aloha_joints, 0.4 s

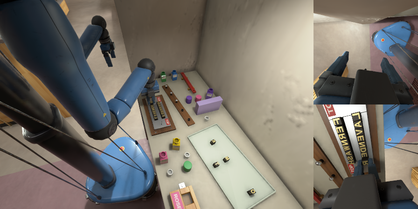R joints -31 -8 106 0 -98 141, 345 -57 49, 0 0 -100, -94 34 0, 17. L joints 27 -15 130 0 -113 -62, 300 329 143, 1 1 -100, -56 -83 -1, 94. Torso joints 845. Base. Camera 91 -536 629, 34 57 -75, 82 -57 -6
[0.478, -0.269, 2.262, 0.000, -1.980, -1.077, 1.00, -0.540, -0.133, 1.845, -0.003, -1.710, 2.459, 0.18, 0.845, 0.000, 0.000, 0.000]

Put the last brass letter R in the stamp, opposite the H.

[0.478, -0.268, 2.261, 0.000, -1.980, -1.077, 1.00, -0.533, -0.137, 1.822, -0.003, -1.684, 2.452, 0.00, 0.845, 0.000, 0.000, 0.000]
